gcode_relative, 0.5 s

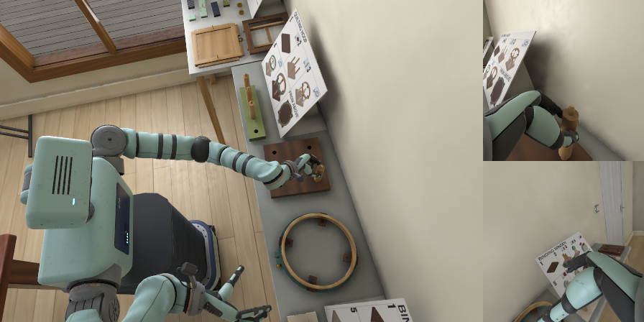R 469 -249 1175, 78 39 -49, 43 -90 -3, 81, tips 13 -10 103, 18 89 104, 3 90 105. L 744 94 934, 70 -32 -64, -41 -91 0, 12, tips 13 -21 104, 13 -53 105, 5 -38 52. Base. Camera 513 -273 1874, -3 44 -90, 98 -15 -10

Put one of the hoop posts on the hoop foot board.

T2 G91 G1 X0.9 Y-0.2 Z-5.5 A0.0 B0.0 C0.0 S0.0
